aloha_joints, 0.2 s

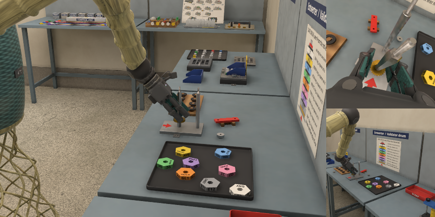R joints 121 8 42 112 -126 -51 122, 769 58 67, 67 1 -74, 2 -100 0, 40. Torso joints 659. Base. Camera 799 -1257 591, -7 93 -36, 100 7 -1
[2.108, 0.131, 0.727, 1.956, -2.205, -0.889, 2.123, 0.36, 0.659, 0.000, 0.000, 0.000]

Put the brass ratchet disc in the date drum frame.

[2.075, 0.123, 0.719, 1.945, -2.239, -0.896, 2.147, 0.27, 0.658, 0.000, 0.000, 0.000]
